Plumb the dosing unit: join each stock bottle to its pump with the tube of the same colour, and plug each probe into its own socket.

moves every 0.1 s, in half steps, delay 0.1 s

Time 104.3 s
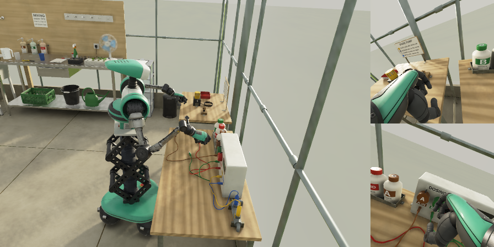C527 R540722630521593529598481491018t517524607i517570608m506543574r490540566l478539560e442736617 L504723792532593481415519451014t518474606i517433608m507457574r490460566l478461559e389688821

hold
hold
hold
hold
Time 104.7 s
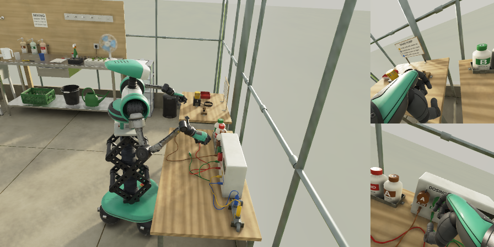C527 R540722629521593530598481491018t517524607i517570608m506543574r490540566l478539560e442736617 L504723791532593482415519451014t518474606i517433608m507457574r490460566l478461559e389688821

R496500510
R491506516
R481514537500500503500
R472522560502498504500
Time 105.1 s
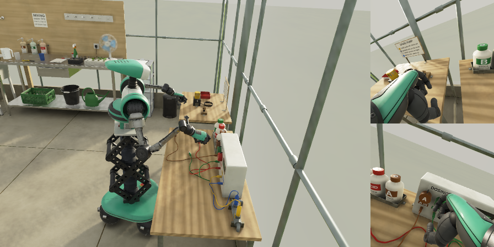C527 R539724633520593530598481491018t517524607i517570608m506543574r490540566l478539560e440737619 L504723791532593482415519451014t518474606i517433608m507457574r490460566l478461559e389688821

R460530587502498504500
R452536604502498504500
R446540615502498507500
R443542618502498507500e453508515
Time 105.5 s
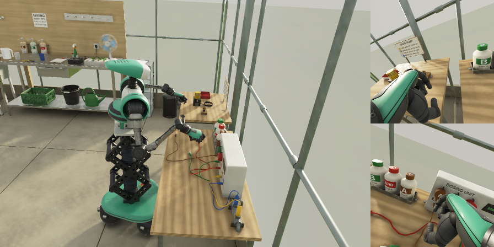C527 R531730650518593531598484492018t517524607i517570608m506543574r490540566l478539560e434740623 L504723791532593482415519451014t518474606i517433608m507457574r490460566l478461559e389688821

R444542620502496507500e457504507
R445542619503496505500e467500498
R445542619505496507500e478502504
R445544619502498507500e484504513
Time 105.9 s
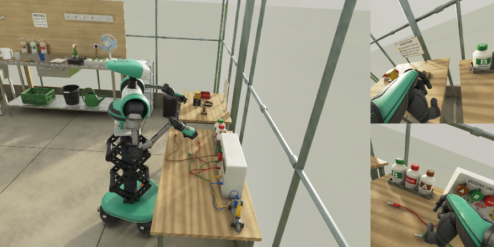C527 R519738673513594532599488493018t517524607i517570608m506543574r490540566l478539560e425741626 L504723791532593482415519451014t518474606i517433608m507457574r490460566l478461559e389688821

R444542620502498507500e494504516
R444540620502496507500e501502520
R444542620503496508500e514502517
R444542620505496507500e524504521
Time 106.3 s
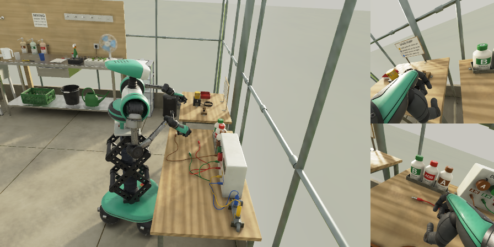C527 R506748700508594534600494495018t517524607i517570608m506543574r490540566l478539560e424742630 L504723791532593482415519451014t518474606i517433608m507457574r490460566l478461559e389688821

R444544620503496505500e536504523
R445542619502496507500e553502524
R450540610502498507500e567496523
R455540596503498505500e555496529
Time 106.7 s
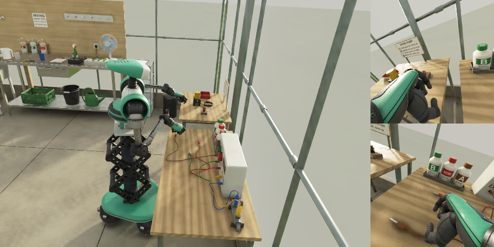C527 R495756723503594535600498496018t517524607i517570608m506543574r490540566l478539560e434742635 L504723791532593482415519451014t518474606i517433608m507457574r490460566l478461559e389688821

R467538572502498504500e525500532
R477530551e504502530
R489518528
R495510512502498501500
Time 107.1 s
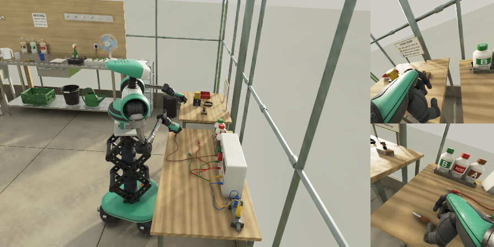C527 R490763735502594535600499497018t517524607i517570608m506543574r490540566l478539560e437742641 L504723791532593482415519451014t518474606i517433608m507457574r490460566l478461559e389688821

R500504503
hold
hold
hold
hold
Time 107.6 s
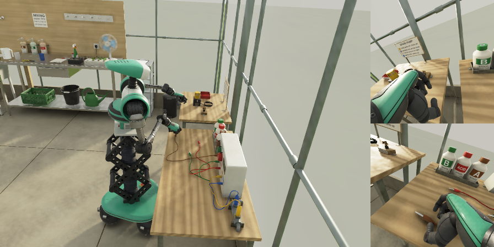C527 R490763735501593536600500498018t517524607i517570608m506543574r490540566l478539560e437742641 L504723791532593482415519451014t518474606i517433608m507457574r490460566l478461559e389688821

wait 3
R501504498500504500500t500505500i500495500
R503510497500506500500
R505522497500510500500t500502500i500499500
R507530498500512500500t501507497i501493497m500500499r500500498l500500499
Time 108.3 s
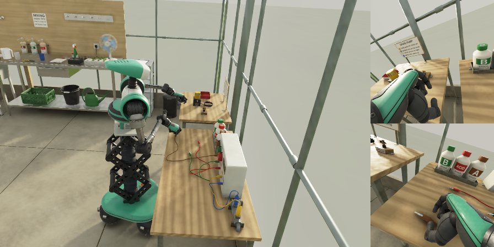C527 R490765735502593536600500495012t517528607i517566608m506543574r490540566l478539560e436742641 L504723791532593482415519451014t518474606i517433608m507457574r490460566l478461559e389688821

R507536501500512500500t500499500i500499500m500500501r500500499
R506536502500510500500t500503498i501495498m500500499
R503532505t502513495i503486494m500500497r500500498l501501498
R502524507t500499501i500501501m500501500r500500501l501500501
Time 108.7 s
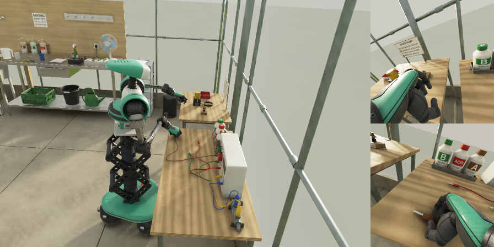C527 R491772735504593536599500487008t517530605i518563606m506543574r490540565l478539559e434743642 L504723791532593482415519451014t518474606i517433608m507457574r490460566l478461559e389688821

R500516506t500496502m500500501
R500516503t499494503i497509505m500500502
Rt500497501
Ri499501500
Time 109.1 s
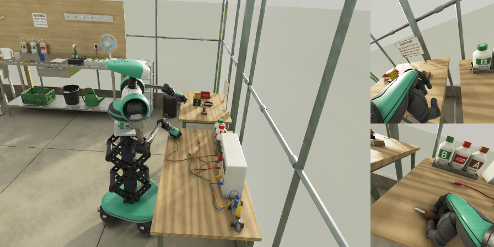C527 R492775736505593536599500487010t517530606i518565608m506544574r490540566l479539560e434743643 L504723791532593482415519451014t518474606i517433608m507457574r490460566l478461559e389688821

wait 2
Rt500504500i501495500
hold
Ri501495500
Rt500502500i501495500
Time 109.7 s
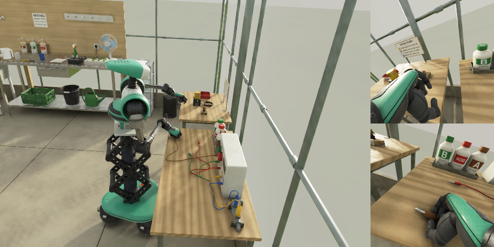C527 R492775736505593536599500487005t518532606i518561608m506544574r490540566l479539560e434743643 L504723791532593482415519451014t518474606i517433608m507457574r490460566l478461559e389688821

Rt500502500i499500500
Rt501509495i502489494m500500499r500500498l500500499
Rt502521487i504480485m500500497r500500497l500500497
Rt504525483i506476481
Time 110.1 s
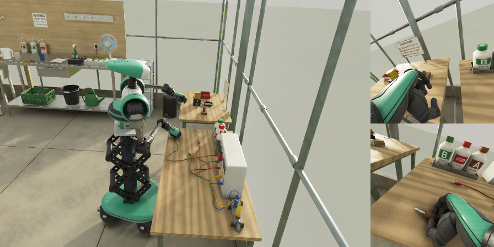C527 R492775736505593536599500487003t518534606i518560608m506544574r490540566l479539560e434743643 L504723791532593482415519451014t518474606i517433608m507457574r490460566l478461559e389688821

Rt503520488i504480486m500500497r500500497l501500497
Rt502518491i503482490m500500497r500500497l501501497
Rt501513493i503485493m500500497
Rt501513493i503486493m500500497r500500497l500500498
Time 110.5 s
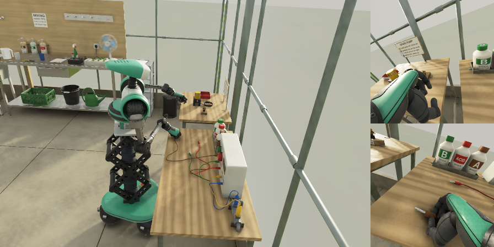C527 R492775736505593536599500487001t518536605i519558607m506544569r490540561l479540555e434743643 L504723791532593482415519451014t518474606i517433608m507457574r490460566l478461559e389688821

Ri503485492m500500497r500500497l500500498
hold
R500498500m500500497r500501497l500501498
R500494500
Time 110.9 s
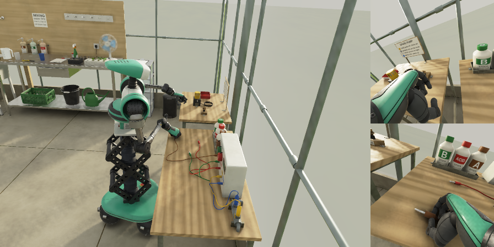C527 R492775736505593536599500487001t518535605i518558607m506544566r491540559l479540553e434743643 L504723791532593482415519451014t518474606i517433608m507457574r490460566l478461559e389688821

R501482498
R505468497498498499500m500501498r499501499l500501499
R518450492495496496500
R534436482492494493500e535494499
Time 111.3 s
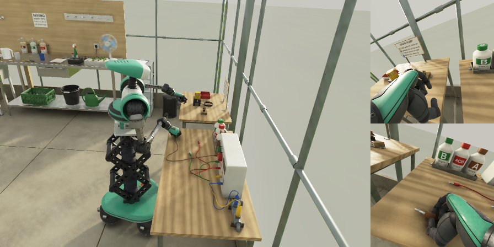C527 R492771736505594535599499488001t518535605i518558608m506544563r490541557l479541551e435743643 L504723791532593482415519451014t518474606i517433608m507457574r490460566l478461559e389688821

R553424472488488490500r500502499e562488490
R572420462483484486500e590476475
R586418455477480483500e596468472
R596418450474476481500e578468477
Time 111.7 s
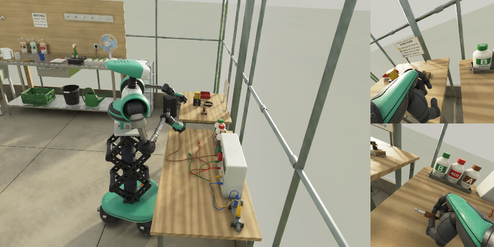C527 R502758731509595529600492495002t518535605i518558608m506545563r490543556l478541551e446740641 L504723791532593482415519451014t518474606i517433608m507457574r490460566l478461559e389688821

R597420449471474478500
R598422447471472475500t502515492i504484490
R598426447467468471500t502518489i504481487
R601430447464464469500t503521487i505479485
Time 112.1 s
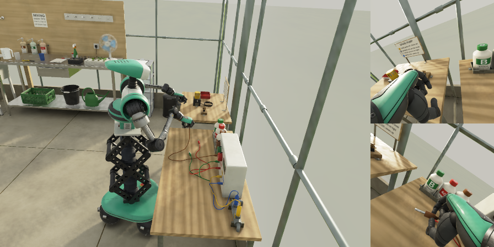C527 R522742720519597513597479515002t518535605i518558608m506545563r490543556l478541551e461733636 L504723791532593482415519451014t518474606i517433608m507457574r490460566l478461559e389688821

R598434447461462466500t504524484i506477482
R597436449458460463500t504527481i506475479
R593442451455456461500t504529478i507473476
R590448451453456459500i507473477
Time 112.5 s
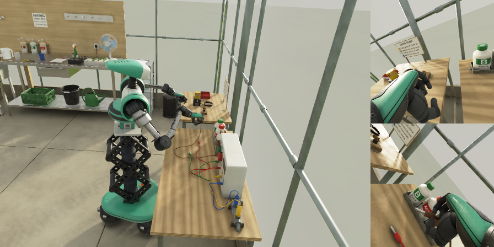C527 R543728709540592495582467546001t518535605i518558607m506545563r490543556l478541551e473723627 L504723791532593482415519451014t518474606i517433608m507457574r490460566l478461559e389688821

R586452450453454459500t504528479
R582458451453454459500
R580464453453454459500
R576468455453454459500
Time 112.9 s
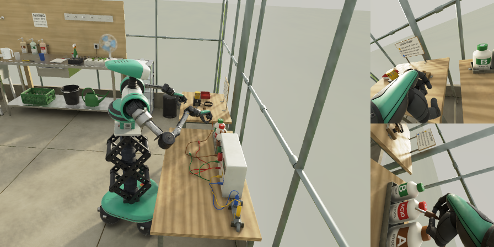C527 R561718699566573485553469579000t518536605i518559607m506545563r490543556l478541551e479711615 L504723791532593482415519451014t518474606i517433608m507457574r490460566l478461559e389688821

R573472458452454461500
R569480459455458464500
R561488466464464469500
R549498474474472478500
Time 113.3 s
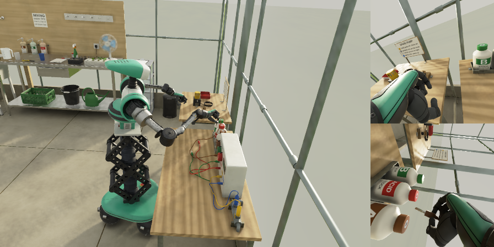C527 R577711691587548489519488597000t518536605i518559607m506545563r490543556l478541551e481699607 L504723791532593482415519451014t518474606i517433608m507457574r490460566l478461559e389688821

R534504482483482486500t504526481i507473478
R522508490491492492500t503522485i506475482m500501499r500501499l500501499
R513510498t503519488i505479485m500501498r499501498l500501498
R506506502498498499500t502515491i504482489m500501498
